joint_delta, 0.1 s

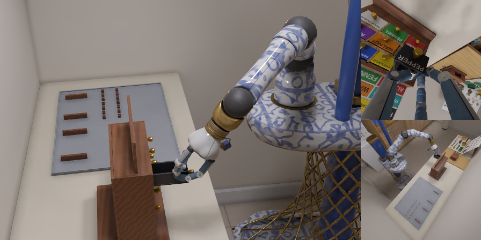R joints -75 51 -33 66 -7 48 -30, 519 493 1024, 59 -1 -80, -2 100 -3, 0, tips 0 -10 146, 4 4 146, -6 4 145. Torso joints 558. Base. Camera 634 1663 1871, -9 -86 -50, -99 12 -3

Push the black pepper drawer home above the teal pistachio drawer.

R508504502491501502495520t500521487i477484479m524485480 B500500500
